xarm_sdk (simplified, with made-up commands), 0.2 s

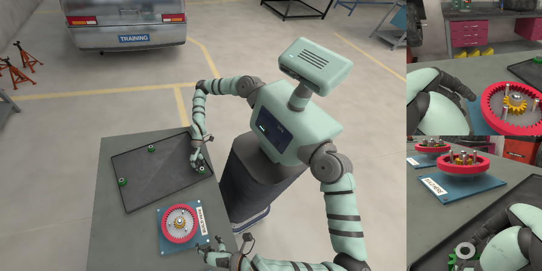R 359 -88 31, -22 63 -74, 95 33 0, 8, tips 13 24 104, 13 52 105, 5 37 61. L 505 229 149, -9 -70 -71, -99 12 0, 40, tips 12 -3 104, 13 -75 106, 5 -36 62. Base. Camera 626 301 878, -34 -53 -77, -89 46 8
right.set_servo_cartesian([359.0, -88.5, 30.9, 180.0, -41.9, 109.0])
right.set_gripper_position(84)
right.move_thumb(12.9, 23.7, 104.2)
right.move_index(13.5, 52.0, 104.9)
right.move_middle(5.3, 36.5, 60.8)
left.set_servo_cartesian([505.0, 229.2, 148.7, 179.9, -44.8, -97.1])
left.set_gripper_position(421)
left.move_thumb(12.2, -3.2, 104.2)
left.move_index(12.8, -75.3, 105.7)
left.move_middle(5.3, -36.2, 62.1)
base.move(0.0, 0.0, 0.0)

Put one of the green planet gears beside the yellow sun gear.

right.set_servo_cartesian([359.0, -88.4, 31.9, 179.8, -41.9, 109.1])
right.set_gripper_position(0)
right.move_thumb(13.7, 33.4, 101.5)
right.move_index(14.6, 42.3, 101.7)
right.move_middle(5.3, 36.5, 58.0)
left.set_servo_cartesian([504.8, 229.3, 148.8, 180.0, -44.9, -97.1])
left.set_gripper_position(422)
left.move_thumb(12.5, -3.7, 104.2)
left.move_index(12.1, -75.8, 105.5)
left.move_middle(5.3, -36.2, 62.2)
base.move(0.2, 0.1, 0.0)
